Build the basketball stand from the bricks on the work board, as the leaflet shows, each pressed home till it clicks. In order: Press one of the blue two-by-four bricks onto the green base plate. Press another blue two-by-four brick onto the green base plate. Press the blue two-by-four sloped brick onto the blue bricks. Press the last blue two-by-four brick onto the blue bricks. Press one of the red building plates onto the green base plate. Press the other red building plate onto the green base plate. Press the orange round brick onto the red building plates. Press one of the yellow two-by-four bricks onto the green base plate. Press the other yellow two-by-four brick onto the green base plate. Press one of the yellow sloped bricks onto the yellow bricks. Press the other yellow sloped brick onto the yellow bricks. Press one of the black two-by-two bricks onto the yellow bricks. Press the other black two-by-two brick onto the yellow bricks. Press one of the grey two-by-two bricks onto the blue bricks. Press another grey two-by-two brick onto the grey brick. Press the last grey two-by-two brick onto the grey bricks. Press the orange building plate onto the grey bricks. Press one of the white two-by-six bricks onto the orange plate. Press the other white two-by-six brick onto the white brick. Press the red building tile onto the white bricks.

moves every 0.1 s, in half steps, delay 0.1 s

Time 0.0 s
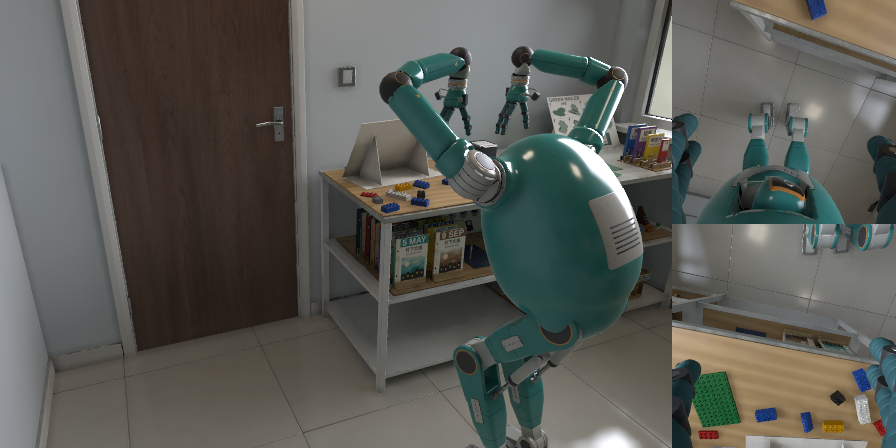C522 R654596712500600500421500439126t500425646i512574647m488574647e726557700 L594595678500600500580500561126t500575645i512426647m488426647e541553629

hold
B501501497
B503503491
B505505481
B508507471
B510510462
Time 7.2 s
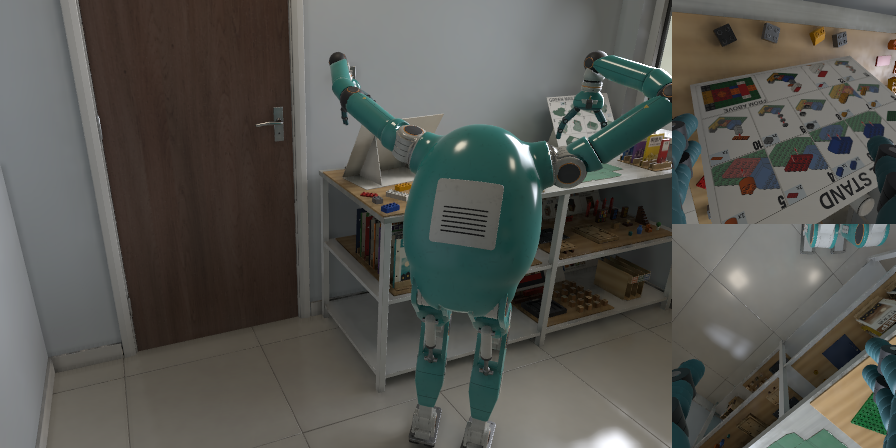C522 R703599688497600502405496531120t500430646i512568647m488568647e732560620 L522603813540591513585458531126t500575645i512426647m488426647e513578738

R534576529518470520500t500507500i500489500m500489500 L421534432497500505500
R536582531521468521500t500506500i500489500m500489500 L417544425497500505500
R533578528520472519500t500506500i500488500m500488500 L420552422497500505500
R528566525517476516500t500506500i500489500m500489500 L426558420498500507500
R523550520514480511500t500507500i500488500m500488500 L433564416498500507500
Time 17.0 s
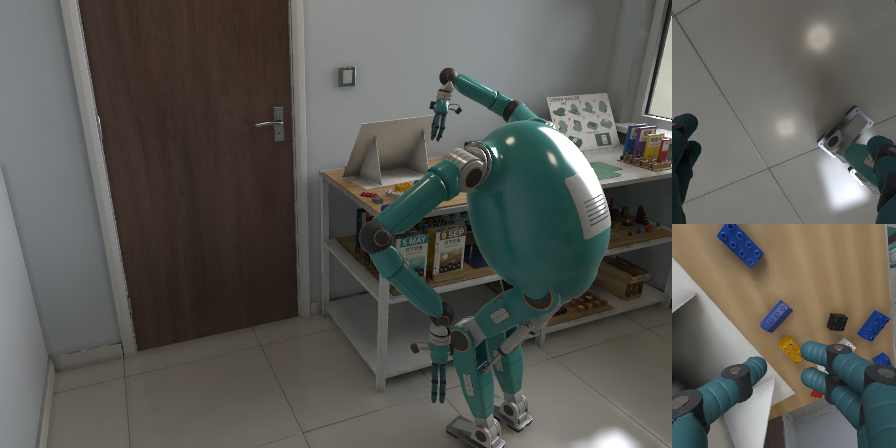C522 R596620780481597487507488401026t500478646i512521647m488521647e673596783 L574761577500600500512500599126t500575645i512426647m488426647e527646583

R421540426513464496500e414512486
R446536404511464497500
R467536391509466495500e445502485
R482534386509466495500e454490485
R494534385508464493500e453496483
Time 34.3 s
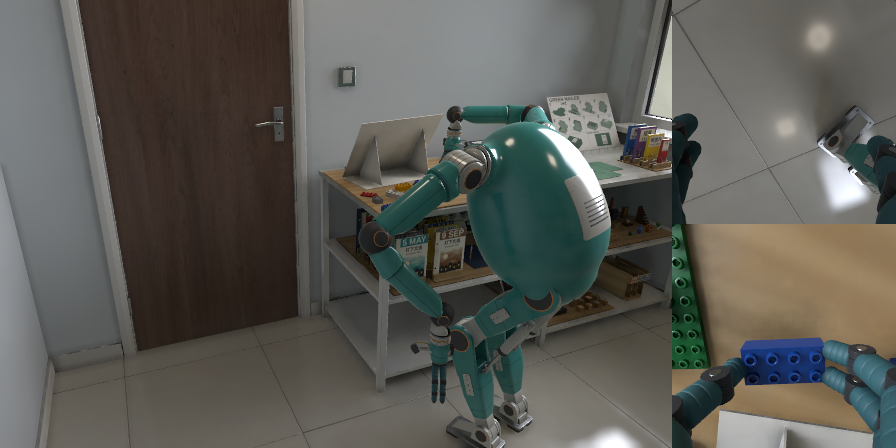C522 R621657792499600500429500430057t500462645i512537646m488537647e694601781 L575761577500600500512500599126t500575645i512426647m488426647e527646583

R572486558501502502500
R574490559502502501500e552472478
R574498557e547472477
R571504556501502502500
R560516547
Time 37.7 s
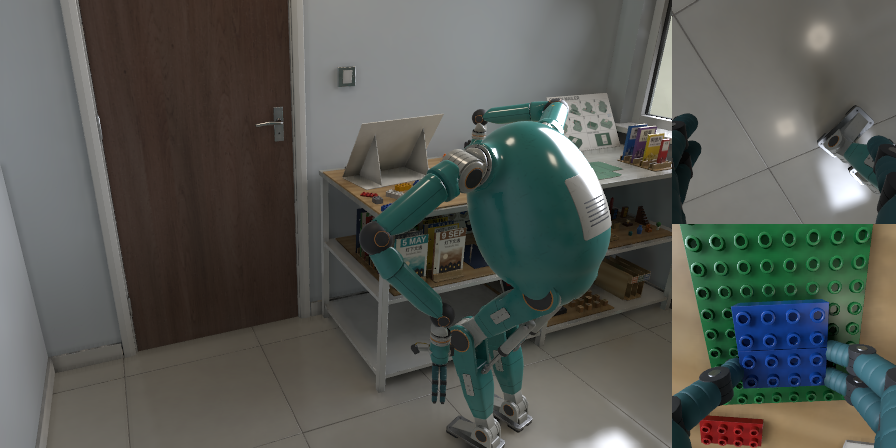C522 R650665812498600500427499432057t500462645i512537646m488536646e713594773 L575761576500600500512500599126t500575645i512426647m488426647e527646583

R500494500t500498500i500502500m500502500
R500488500t500497500i500503500m500503500
R500482500500502500500t500493500i500508500m500508500
R496468499500506500500t500492501m500508501
R488456495500512500500t500495501
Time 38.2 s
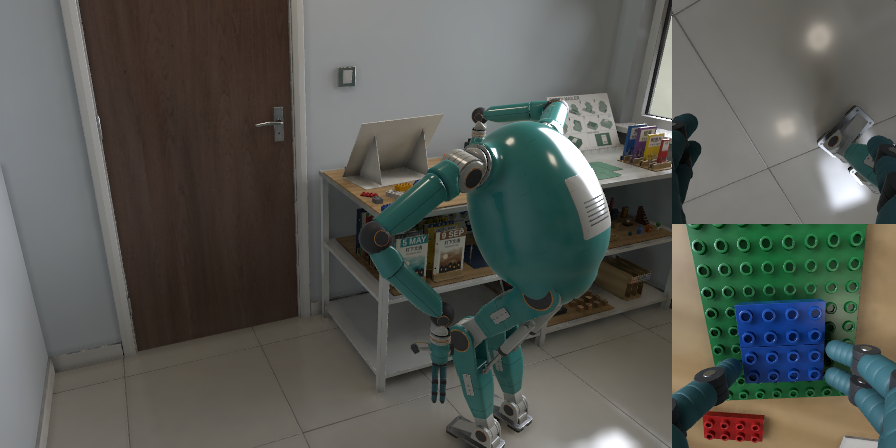C522 R651662811499600499427499432067t500457645i512541646m488541646e713594773 L575761577500600500512500599126t500575645i512426647m488426647e527646583

R463460482500528500500
R438470467500544500500
R420480457502552499500
R415486455501556498500e443516526
R415490453500556500500e437516525
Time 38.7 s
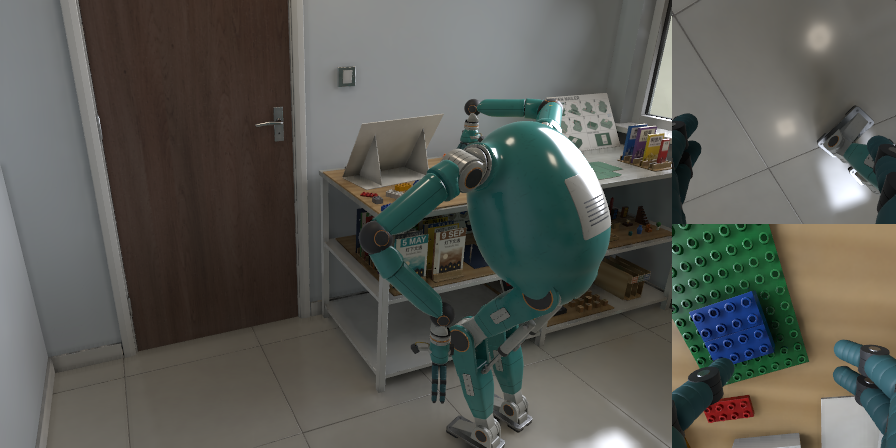C522 R638653805499600500410499457078t500452646i512546646m488547647e707595776 L575761577500600500512500599126t500575645i512426647m488426647e527646583

R415492453500558500500e434514524
R415494453500558500500
R413494453500558500500
R413494453500558500500
R413494453500558500500
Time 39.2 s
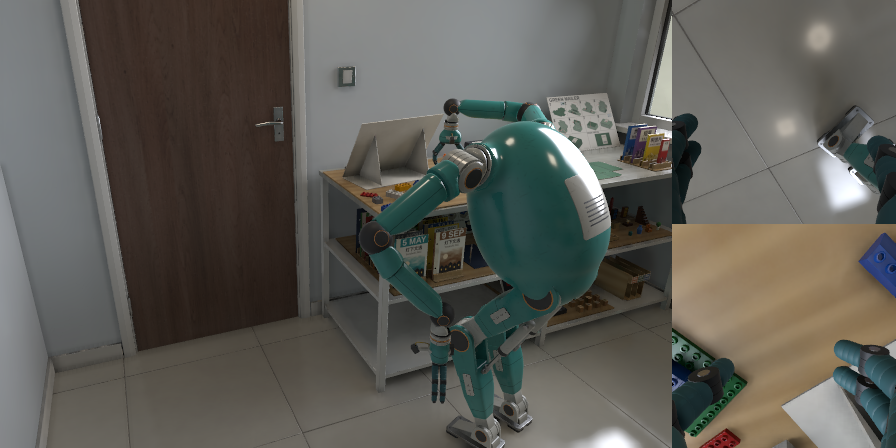C522 R615651792500600500400500510078t500452646i512546646m488547647e688599782 L575761577500600500512500599126t500575645i512426647m488426647e527646583

R415498455500558500500
R417502454501556502500e422504498
R427512459501550502500
R442520467502542499500
R468530483500526500500
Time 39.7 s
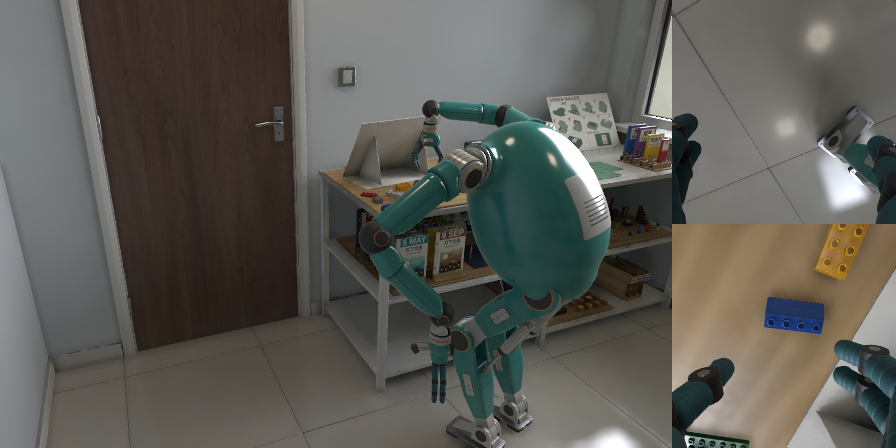C522 R592651780500600500419500558078t500452646i512546646m488547647e666602783 L574761577500600500512500599126t500575645i512426647m488426647e527646583

R489530493501510502500
R500520500
hold
hold
hold
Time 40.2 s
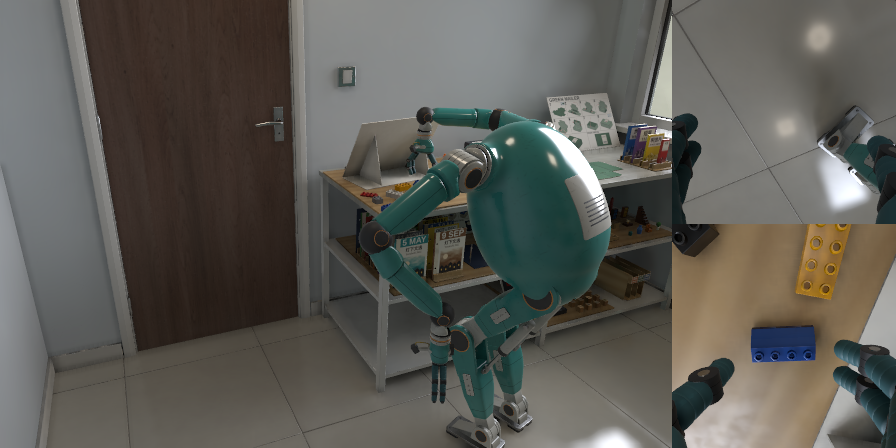C522 R588657778500600501426500568078t500452646i512546646m488547647e661605782 L575761577500600500512500599126t500575645i512426647m488426647e527646583

R502518499
R502536501498500501500
R502540501
R500536500
R499528498
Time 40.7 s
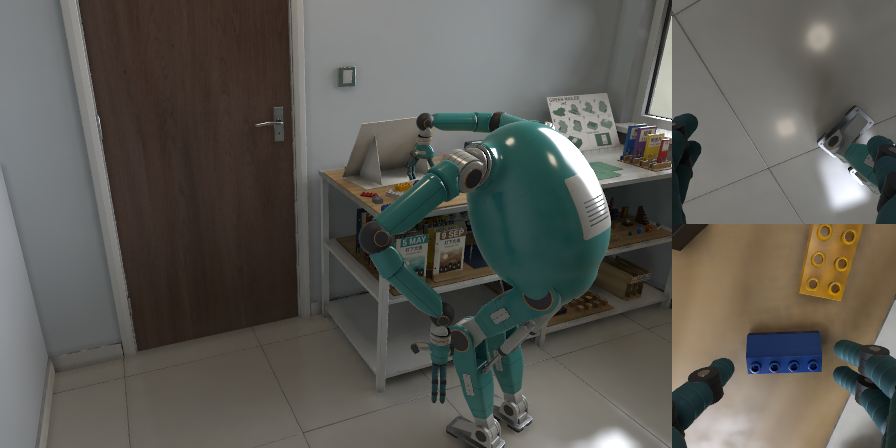C522 R588664778500600500427500568078t500452646i512546646m488547647e662608782 L575761577500600500512500599126t500575645i512426647m488426647e527646583

R500520500
hold
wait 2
R500500500
Rt500505500i500495501m500496500
R500500500500502500500i500494501m500495500
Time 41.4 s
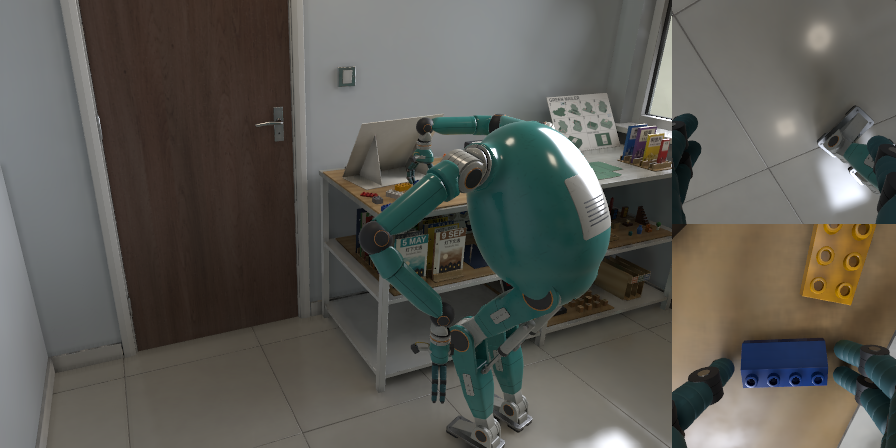C522 R588667778500600500426500568078t500452646i512546646m488547647e662610782 L575761577500600500512500599126t500575645i512426647m488426647e527646583

Rm500495500
Rt500504500i500495500m500495500
Rt500504500i500495500m500495500
Rt500504500i500495500m500495500
Rt500505500i500495500m500495500
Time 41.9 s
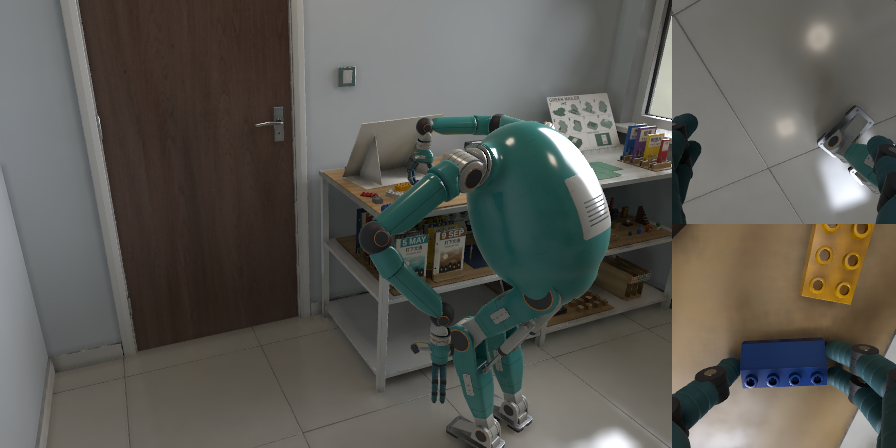C522 R588667778500600500427500568064t500459646i512539647m488540647e662610782 L575761577500600500512500599126t500575645i512426647m488426647e527646583

Rt500500499i500500499m500495500
Rt500505499i500496499
Rt500518497i500487498m500488498
R501498502t500530493i500478496m500480496
R501488502t500532491i500476494m500476494
